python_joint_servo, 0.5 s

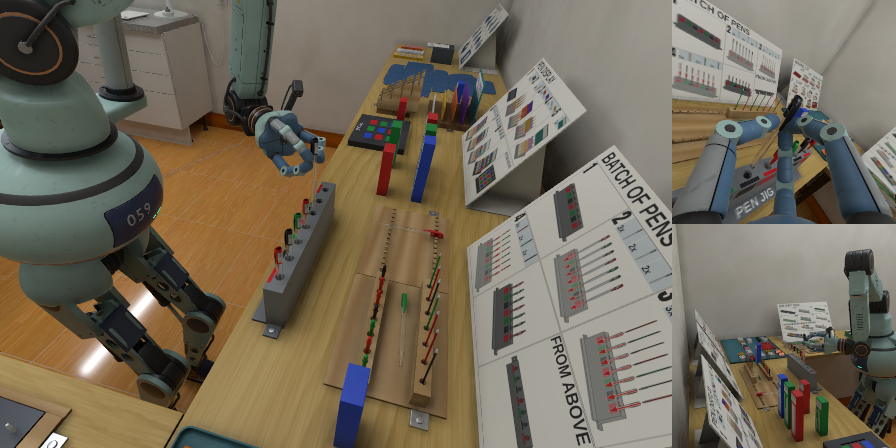R joints -42 48 135 83 -96 98, 394 55 976, 76 -65 0, -65 -76 0, 6, tips 0 -15 146, 6 6 144, -7 6 143. Torso joints 287. Base. Camera 548 -459 1270, -15 77 -62, 97 24 6
arm.servo_j([-0.732, 0.845, 2.349, 1.442, -1.670, 1.707])
arm.gripper.move(0.006)
arm.move_thumb(0.000, -0.015, 0.146)
arm.move_index(0.006, 0.006, 0.144)
arm.move_middle(-0.007, 0.006, 0.143)
torso.move(0.287)
base.move(0.000, 0.000, 0.000)

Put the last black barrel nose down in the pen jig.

arm.servo_j([-0.717, 0.933, 2.307, 1.432, -1.677, 1.752])
arm.gripper.move(0.000)
arm.move_thumb(0.000, -0.008, 0.142)
arm.move_index(0.004, 0.002, 0.141)
arm.move_middle(-0.004, 0.002, 0.141)
